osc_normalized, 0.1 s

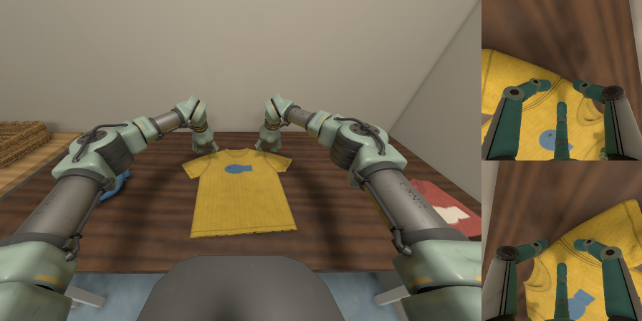R 737 -121 855, 36 0 -93, -93 1 -36, 46, tips 0 -33 147, 26 15 147, -26 15 147. L 718 155 856, 36 0 -93, 93 0 36, 41, tips 0 29 147, 24 -14 146, -25 -14 146. Base. Head 0 40. Camera 113 0 1297, 76 0 -65, 0 -100 0

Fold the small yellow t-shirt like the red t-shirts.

[0.007, 0.000, -0.012, 0.000, 0.000, 0.000, 0.74, 0.000, 0.080, -0.019, -0.084, -0.049, -0.037, 0.075, -0.047, -0.037, 0.005, -0.001, -0.010, 0.000, 0.000, 0.000, 0.42, 0.000, 0.000, 0.000, 0.000, 0.000, 0.000, 0.000, 0.000, 0.000, 0.000, 0.000, 0.000, 0.000, 0.000]
